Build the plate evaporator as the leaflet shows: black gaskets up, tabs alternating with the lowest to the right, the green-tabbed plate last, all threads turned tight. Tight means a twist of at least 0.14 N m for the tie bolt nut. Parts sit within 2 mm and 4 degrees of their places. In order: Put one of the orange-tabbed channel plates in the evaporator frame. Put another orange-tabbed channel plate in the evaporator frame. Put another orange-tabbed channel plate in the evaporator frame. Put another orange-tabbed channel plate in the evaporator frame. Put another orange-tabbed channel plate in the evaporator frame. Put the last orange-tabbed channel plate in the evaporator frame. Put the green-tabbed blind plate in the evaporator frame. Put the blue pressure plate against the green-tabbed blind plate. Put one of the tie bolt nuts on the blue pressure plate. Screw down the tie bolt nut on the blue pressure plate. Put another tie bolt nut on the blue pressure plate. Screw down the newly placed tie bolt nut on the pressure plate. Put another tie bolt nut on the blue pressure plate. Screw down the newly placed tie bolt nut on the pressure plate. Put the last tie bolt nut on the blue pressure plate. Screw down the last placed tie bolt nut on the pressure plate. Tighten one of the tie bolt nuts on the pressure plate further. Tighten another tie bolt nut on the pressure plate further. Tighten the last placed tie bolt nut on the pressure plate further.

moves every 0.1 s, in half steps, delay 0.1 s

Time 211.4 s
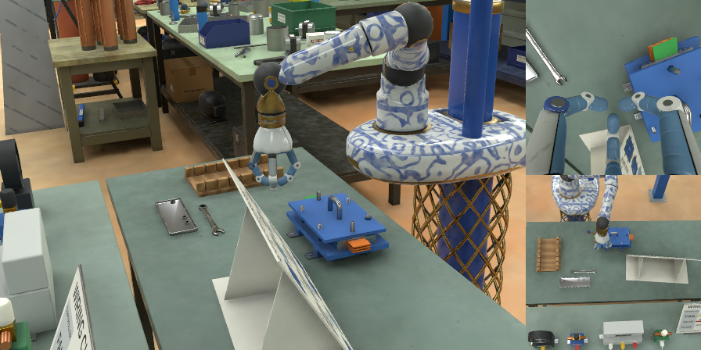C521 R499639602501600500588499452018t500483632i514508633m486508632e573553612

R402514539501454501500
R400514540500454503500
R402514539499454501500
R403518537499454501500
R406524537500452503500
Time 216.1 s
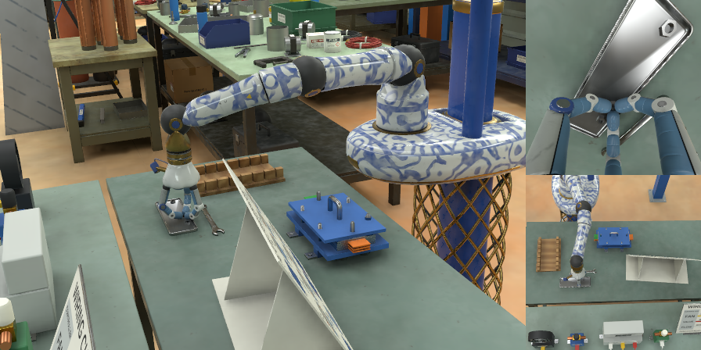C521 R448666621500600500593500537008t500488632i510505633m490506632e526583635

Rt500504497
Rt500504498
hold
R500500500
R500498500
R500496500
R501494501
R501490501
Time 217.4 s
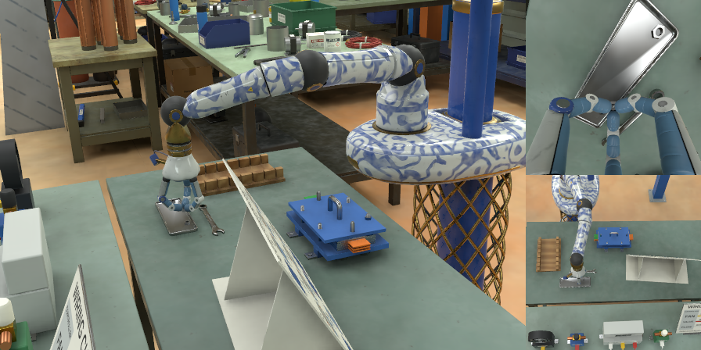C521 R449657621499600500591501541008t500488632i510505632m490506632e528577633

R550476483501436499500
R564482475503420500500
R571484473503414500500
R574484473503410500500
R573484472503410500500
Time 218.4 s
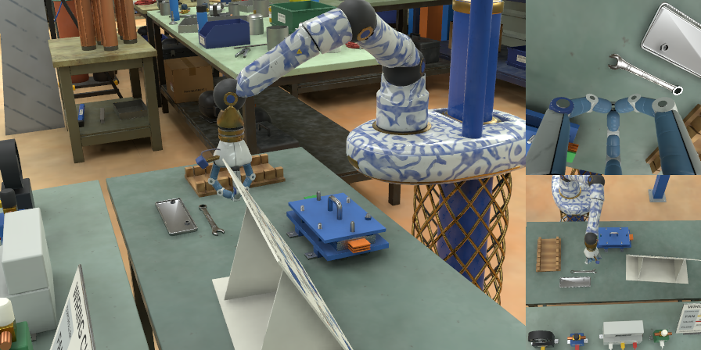C521 R484648608499600499463500593008t500488632i510505632m490506632e555546624

R573484472503410500500
R571484473501410499500
R571484473501410499500
R571484473501412499500
R571484473503412500500
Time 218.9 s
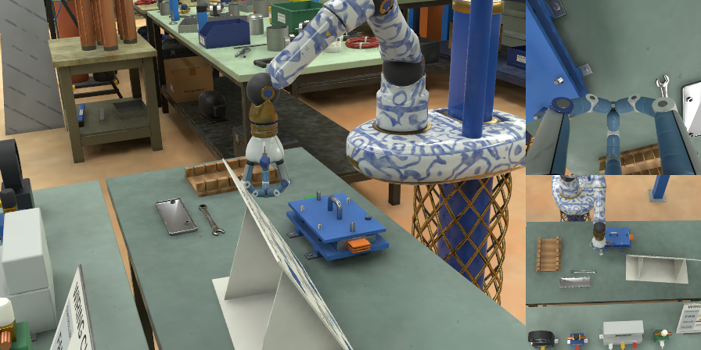C521 R504644601500600499407500536008t500488632i510505632m490506632e565534629

R570486475503416500500
R566488476501422499500
R553494480501438499500
R537502487501454499500
R520512492500474500500
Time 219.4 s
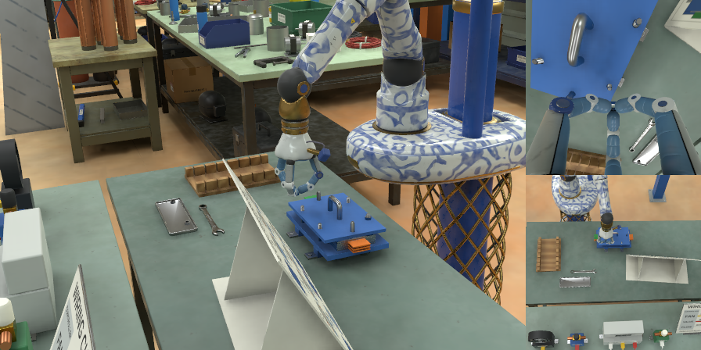C521 R519642596500600500404500473008t500488632i510505632m490506632e570528633

R507520499499490499500
R503516500
R500506500
R500500500500500500500
hold
R500500500
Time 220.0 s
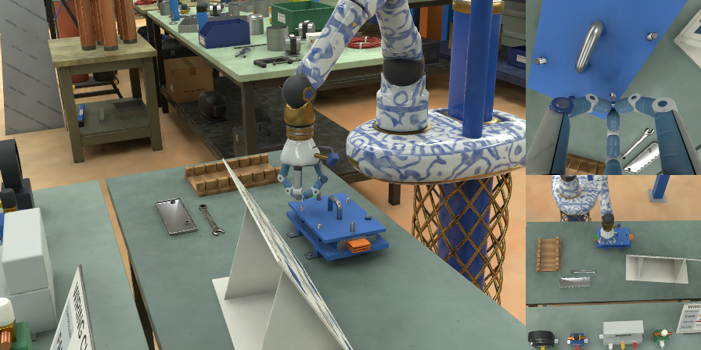C521 R520645596500600500405500469008t500488632i510505632m490506632e569529632

R501504499
R503508497
R503510497
R503510497
R501510499
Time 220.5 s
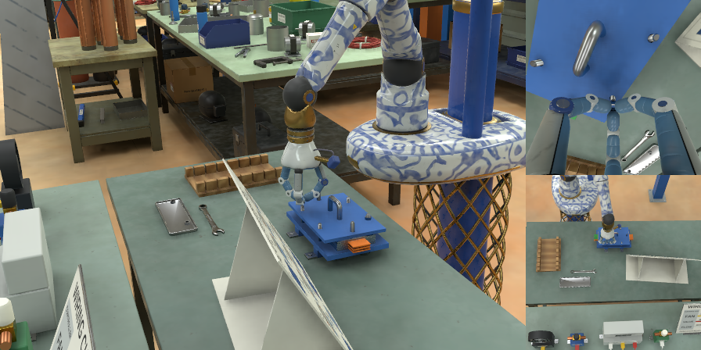C521 R520647595500600500405500469008t500488632i510505632m490506632e569530631

R500510500
R500510500
R500510500
R500510500
R500510500
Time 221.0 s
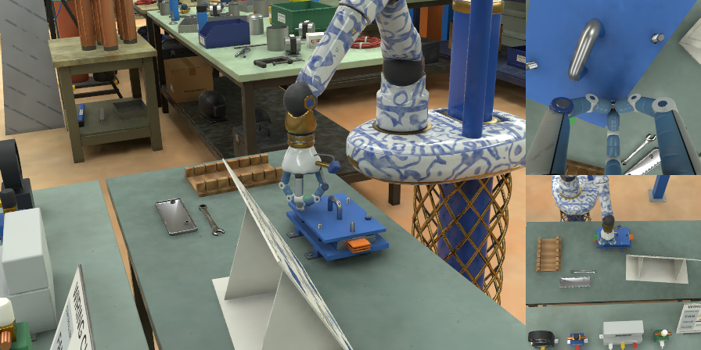C521 R520650595500600500405500469008t500488632i510505632m490506632e569531630

R500508500
R500500500
hold
hold
hold
hold
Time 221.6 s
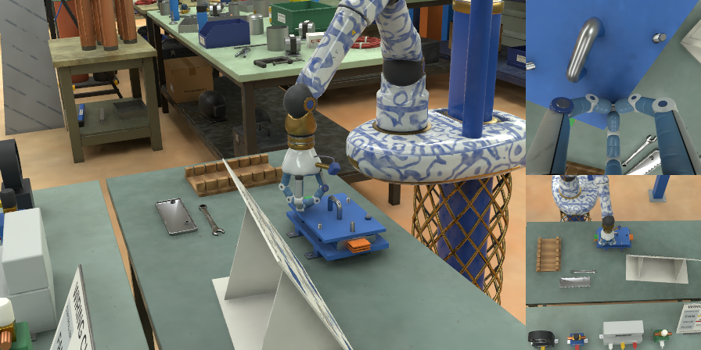C521 R520650595500600499405500469008t500488632i510506632m490506632e568532630

hold
R500500500500548500500
R500500500499596499500t500508495i490494493m510494493
R500500500499616499500t500513491i484491487m516490487
R500500500499618499500t500515488i481489483m519488483
R500500500499620499500m519488482
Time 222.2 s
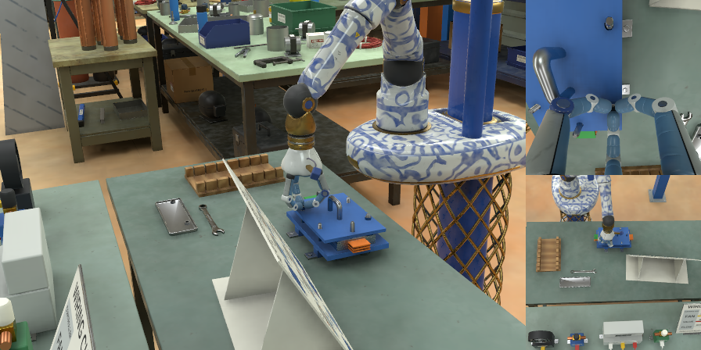C521 R520650595500600499410501544007t500489632i510506633m490506633e573534626

R501502501499620499500
R501502501499618499500
R501502501500618500500e535526470
R503502500500618500500
R503502500499618499500
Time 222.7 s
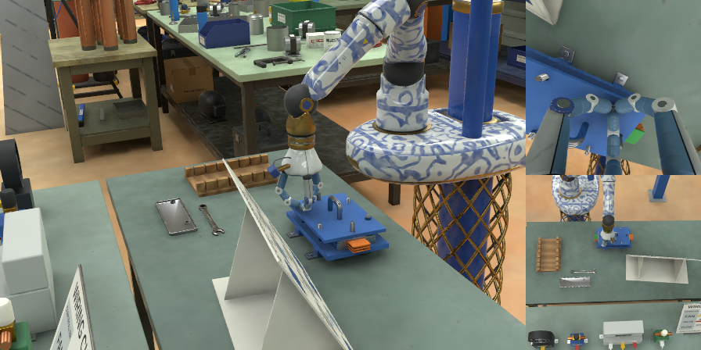C521 R520650595499600500497500600007t500489633i510506633m490506632e582539619

R503502500499620499500
R503502500499620499500
R503502500499618499500
R503502500499618499500e526536475
R503502500499618499500
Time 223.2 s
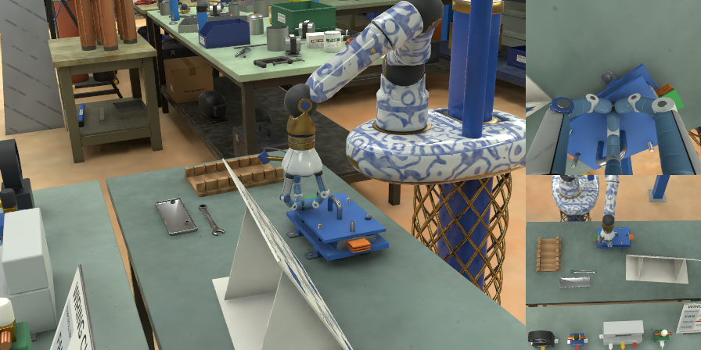C521 R520650595500600500582500557007t500488633i510505632m490506633e587545614

R503504500499618499500
R503504500500618497500
R503504500500620497500
R503504500499618499500
R503504500499618499500e517534483
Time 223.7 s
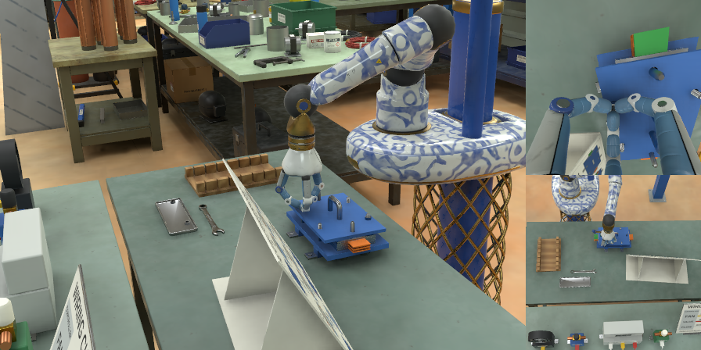C521 R520650595500600500583500445007t500488633i510505632m490506633e593554609

R503504500499620499500
R503504500499618499500
R503504500497618497500
R503504500499612499500t500512491i485492488m515491487e509530489
R503504500499570499500t500504497i494497496m506496496
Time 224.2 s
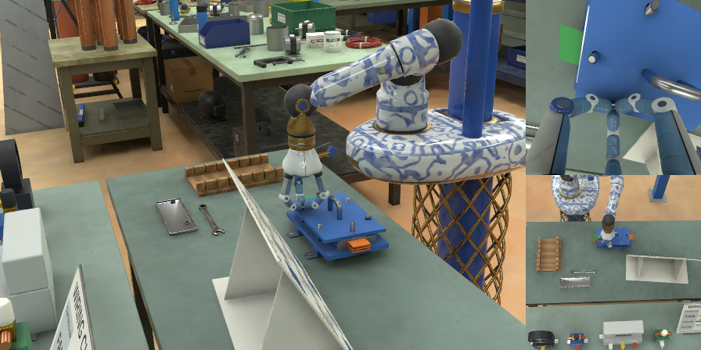C521 R520650595500600500492500400007t500489632i510506632m490506633e596562605

Rt500499500i501500500m499500500
R503504500500504497500t500498500i501501500m499501500
R503504500501500499500t500498500i502501500m498501500
R501504501t500497500i503502500m498502500
Rt500495500i504502500m496503500
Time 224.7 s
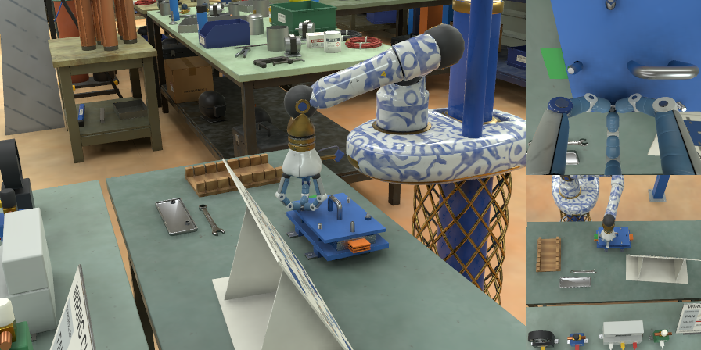C521 R520650595500600500479500402011t500486632i511506632m488506632e597563605

Rt500496500
Rt500498500
hold
R500500500500492500500i501501500m501500500
R500500500500452500500
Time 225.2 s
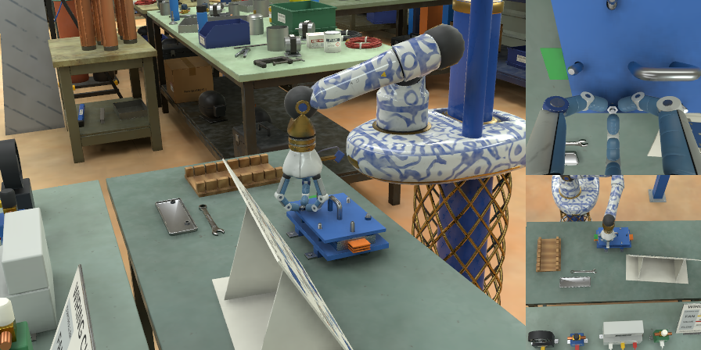C521 R520651595500600500482500402019t500483632i514508632m484509632e597563605

R500498500501408501500
R500498500501386501500e493476510
R500498500501382501500
R501500501501380501500
R501500501501382501500e488474511
